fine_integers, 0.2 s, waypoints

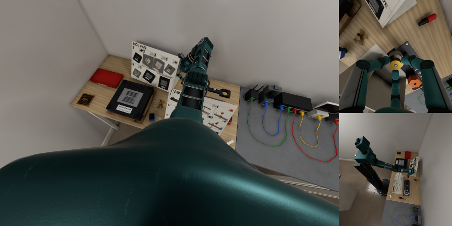R 642 -10 1072, 0 0 -100, 21 -98 0, 32, tips 0 -24 152, 21 12 152, -21 12 153. Base. Camera 89 10 1691, 40 7 -91, 17 -99 0
64163,-988,107222,31225,3293,48,3194,0,-2406,15249,2086,1205,15208,-2135,1233,15298,0,0,0

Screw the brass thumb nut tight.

64178,-1093,107255,31220,3231,46,3201,0,-2449,15244,2041,1163,15292,-2135,1259,15294,-1,1,1
